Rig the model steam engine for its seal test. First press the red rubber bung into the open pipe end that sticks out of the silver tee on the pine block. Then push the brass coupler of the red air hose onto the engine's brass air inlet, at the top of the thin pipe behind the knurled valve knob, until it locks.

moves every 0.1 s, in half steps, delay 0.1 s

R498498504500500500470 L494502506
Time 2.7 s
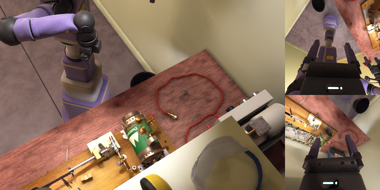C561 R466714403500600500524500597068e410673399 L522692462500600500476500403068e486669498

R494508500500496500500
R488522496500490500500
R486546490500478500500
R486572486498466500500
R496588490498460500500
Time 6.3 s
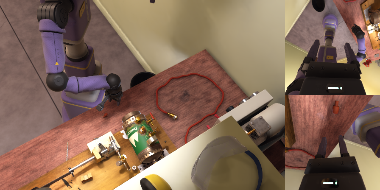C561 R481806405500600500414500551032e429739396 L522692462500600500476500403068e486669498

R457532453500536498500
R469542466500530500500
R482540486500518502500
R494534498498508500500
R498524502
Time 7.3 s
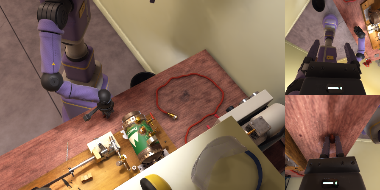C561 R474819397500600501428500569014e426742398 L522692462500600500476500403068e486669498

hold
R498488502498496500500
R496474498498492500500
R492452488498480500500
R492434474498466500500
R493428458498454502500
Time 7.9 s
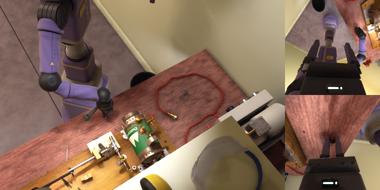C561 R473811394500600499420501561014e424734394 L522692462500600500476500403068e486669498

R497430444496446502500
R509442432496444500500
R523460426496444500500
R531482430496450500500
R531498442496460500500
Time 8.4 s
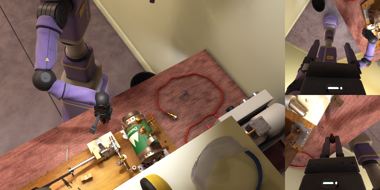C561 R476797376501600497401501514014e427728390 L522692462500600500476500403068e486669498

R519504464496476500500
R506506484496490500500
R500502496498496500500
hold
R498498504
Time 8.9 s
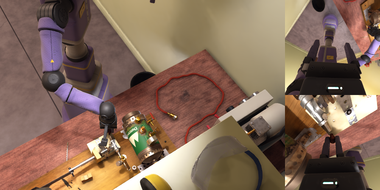C561 R480798368501600495400501498015e431730392 L522692462500600500476500403068e486669498

hold
hold
R498504498
R498508494502500500500
R500506494
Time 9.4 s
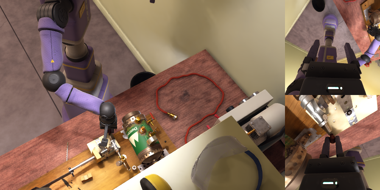C561 R480799368501600495400501498015e432731392 L522692462500600500476500403068e486669498

R502500496
R502498498
R504496500
R506496498498498498500
R506498500498494500500
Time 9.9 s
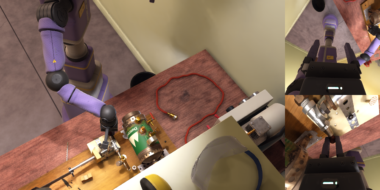C561 R481800366501600496400500498015e434732393 L522692463500600500476500403068e486669498

R504498500498486500500
R504498500498476500500
R502498498498470500500
R500498496500468498500
R498498494500468498500
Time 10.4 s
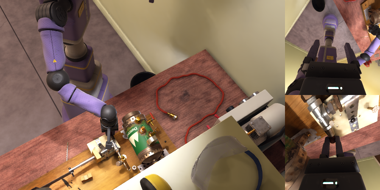C561 R481800366500600496402499479015e435732393 L522693463500600500476500403068e486670498

R498498492498472500500
R498498492496484500500
R502498492498494498500
hold
L498498500
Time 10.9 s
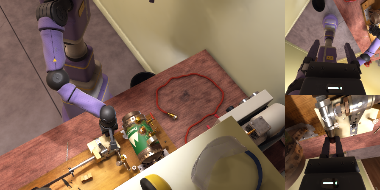C561 R480800366500600497407498464015e435732393 L522693463500600500476500403068e486670498

R502498494
hold
hold
R500498496
R500498500496500498510
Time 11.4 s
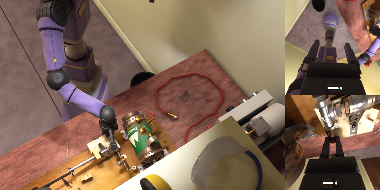C561 R480800366500600497407499464015e435732393 L522693463500600500476500403068e486670497

R500498500498500498509
hold
hold
R494494508
R492496514
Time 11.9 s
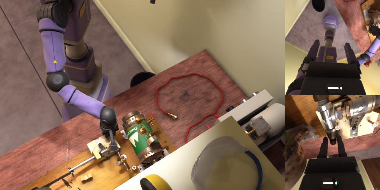C561 R481800365501600496407499464024e433731392 L523692462500600500476500403068e486669498

R490498520
R488500522
R488500522
R492498520
R494498514
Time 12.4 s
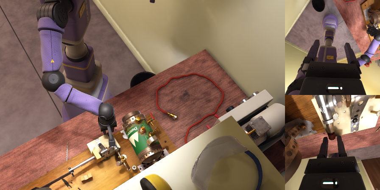C561 R479800370501600496407499464024e430730391 L523692462500600500476500403068e486669498

R496498508
hold
R496496504500500500476
hold
R498498502
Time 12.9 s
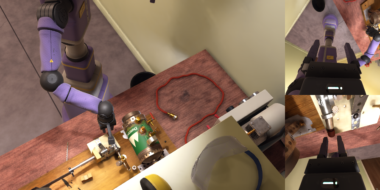C561 R478800371501600496407499464021e429730391 L523692462500600500476500403068e486670498

hold
R498498504
hold
hold
R498496498498500500500
R500496494
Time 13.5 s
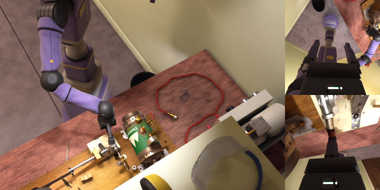C561 R478800370501600496407499464000e429730391 L523692462500600500476500403068e486670498

R504498490
R506498486498500498500
R506496480496500498500
R508496474
R512496470
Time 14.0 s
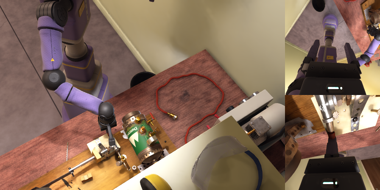C561 R479800369500600495407498463000e433732392 L522692464500600500476500403068e486670497

R510496470494500496500
hold
R510496474 L502500492
hold
hold
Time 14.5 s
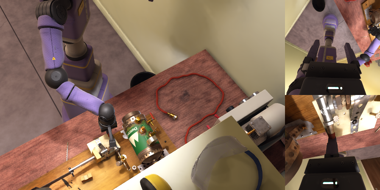C561 R479800368500600496407499463000e434732393 L521693464500600500476500403068e486671497

R506496482
R504496492494502496534
R502488516
R501478544
R509462570
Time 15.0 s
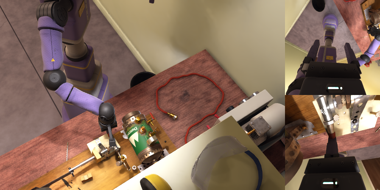C561 R480799370501600494407499464000e429730391 L523693461499600500476500403068e486670497

R521446580498498498500 L490496514
R537440581496496498500
R553442569496490496500
R565444559492480492500
R573444549488470490500
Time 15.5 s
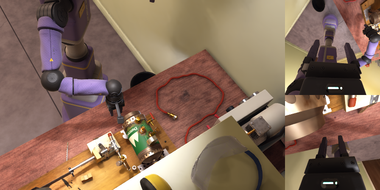C561 R491785388504599490409500458034e434729391 L522692463500600500476500403068e486669498

R579448543486464486500
R583452539484460484500
R590456531482458484500
R596462521482458484500
R600468513484460484500
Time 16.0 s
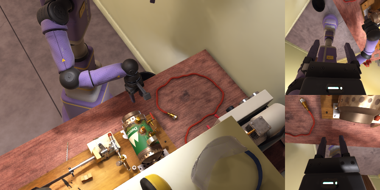C561 R515772397522595480430502429034e451731397 L523692462500600500476500403068e486670498

R600472509486466484500
R594470513490476488500
R582470519494486494500 L492502508
R558474521496494496500
R534482516
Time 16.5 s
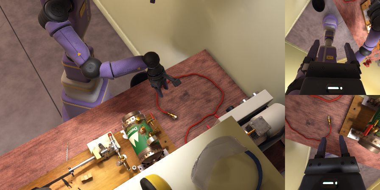C561 R541764400536591478449499414034e469727408 L523692462500600500476500403068e486669498

R512490508
hold
R496498502
hold
hold
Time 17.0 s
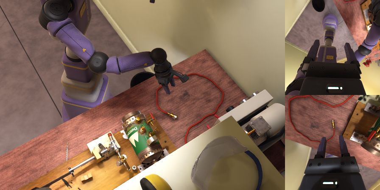C561 R544763401536590478449500414034e471726409 L522692462500600500476500403068e485669498

hold
R496498506
hold
hold
hold
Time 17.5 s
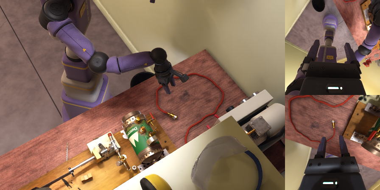C561 R544763402537590478449500414034e471726409 L523692462500600500476500403068e486669498

R496502504 L494506508
R496510504e506508504 L494514508e510522498
R496520504e506522504 L494524508e514540498
R496530502e506534504 L494536506e514550500
R496540502e506540504 L494546506e518550508
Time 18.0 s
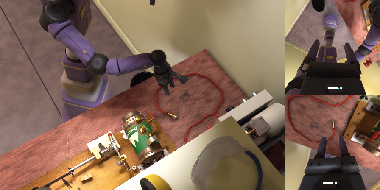C561 R544768402536590478449500414034e471731409 L523697462500600500476500403068e488675499

R496550502e506544506 L494554508e522550518
R496546504e506542504 L494548508e516550510
R496540504e506540504 L494544506e510548500
R496536502e508538504 L492542504e506546496
R496536502e508538504 L494540506e506546496
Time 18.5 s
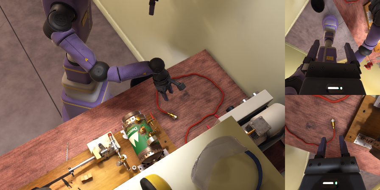C561 R544781402536590478449500414034e470743409 L523710462500600500476500403068e492687503

R496534504e508538504 L494538506e504544494
R496536504e508540504 L494540506e504544494
R496538504500498500500e506540502 L494542506e506546496
R496538502e508540502 L496542506e508548496
R498536502500500500500e508540504 L496540506e506546496
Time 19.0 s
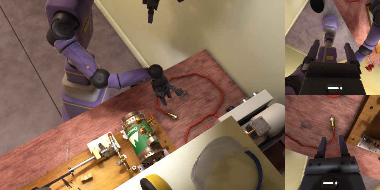C561 R544792402536591478450500414034e471755408 L523721462500600500476500403068e493698504

R496540504e508542504 L494542506e506546498
R496540504e506542502 L494542506e506546496
R496540502e506542502 L494542504e506548496
R496538502e506540502 L494542504e508546496
R496534504e506538500 L496538506e506544496
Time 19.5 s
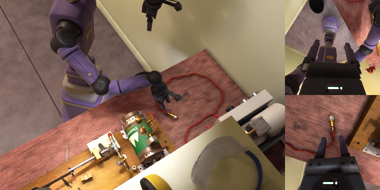C561 R544803402536591478449500414034e471767407 L522733462500600500476500403068e495710506

R496528504e508536500 L496530506e502542490
R498518502e508530500 L494520504e498534486
R498504502
hold
hold
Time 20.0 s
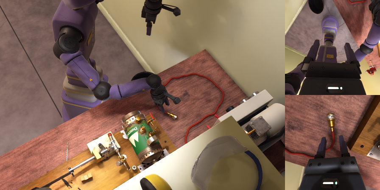C561 R544807402536591478449500414034e471773406 L522737462500600500476500403068e495716505

hold
hold
R500506502500500500496
R502514500 L496502506
R506524496
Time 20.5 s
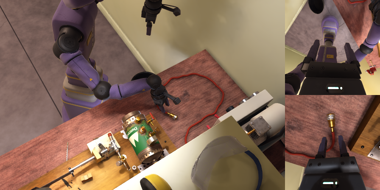C561 R545809402536591478449500414030e472773406 L522737462500600500476500403068e495716505

R510530494
R510530494
R508526496
R504520498
R502512500
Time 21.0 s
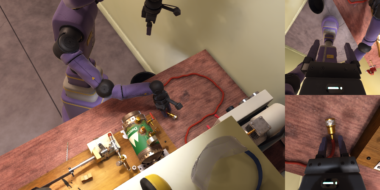C561 R548817399536591478449500414030e474775410 L522737463500600500476500403068e495716505

hold
hold
R496496504500500498470
hold
R496498502500500500500
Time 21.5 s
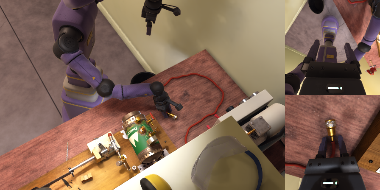C561 R548818399537590478450500414024e474775410 L522737463500600500476500403068e495716505

hold
hold
hold
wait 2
R496490504502502498500
R496478504504504496500
